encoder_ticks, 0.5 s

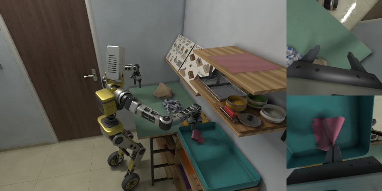R joints 60 71 -58 75 80 -90 -64, 439 -516 861, 0 0 -100, -91 42 0, 3. L joints 92 60 -82 115 95 -98 55, 394 246 964, 1 0 -100, 1 100 0, 90. Torso joints 365. Base. Camera -423 -1135 1826, 46 71 -53, 82 -56 -5
2726,2860,1387,2898,2961,1022,1315,3,3099,2732,1113,3359,3130,933,2677,90,365,0,0,2048

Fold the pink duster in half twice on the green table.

2746,2857,1394,2885,2956,997,1303,0,3097,2719,1115,3365,3131,934,2667,90,365,0,0,2048
